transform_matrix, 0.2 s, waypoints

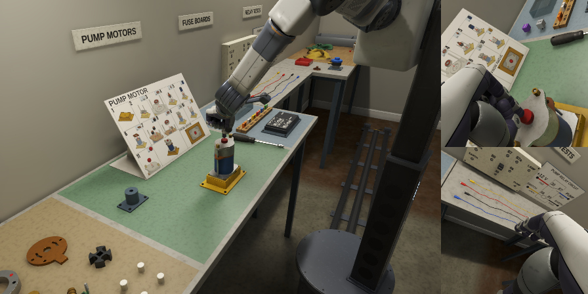R 304 -469 497, 0 0 -100, 100 0 0, 96, tips 15 -12 123, 21 106 124, 4 106 125, -13 107 122, -28 104 102. L 330 520 177, 13 -8 -99, -84 52 -15, 0, tips 21 -44 80, 17 -47 124, 6 -44 75, -10 -40 66, -22 -39 60. Camera -264 1165 608, 60 -64 -48, -73 -69 0
right matrix: 0.000 1.000 0.001 0.304 1.000 0.000 0.000 -0.469 0.000 0.001 -1.000 0.497; gripper: 0.096; thumb: 0.015 -0.012 0.123; index: 0.021 0.106 0.124; middle: 0.004 0.106 0.125; ring: -0.013 0.107 0.122; little: -0.028 0.104 0.102
left matrix: -0.523 -0.842 0.131 0.330 -0.852 0.516 -0.083 0.520 0.003 -0.155 -0.988 0.177; gripper: 0.000; thumb: 0.021 -0.044 0.080; index: 0.017 -0.047 0.124; middle: 0.006 -0.044 0.075; ring: -0.010 -0.040 0.066; little: -0.022 -0.039 0.060

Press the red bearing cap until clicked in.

right matrix: 0.000 1.000 0.000 0.305 1.000 0.000 0.000 -0.470 0.000 0.000 -1.000 0.496
left matrix: -0.523 -0.840 0.145 0.330 -0.852 0.516 -0.088 0.520 -0.001 -0.169 -0.986 0.168; ring: -0.010 -0.040 0.067
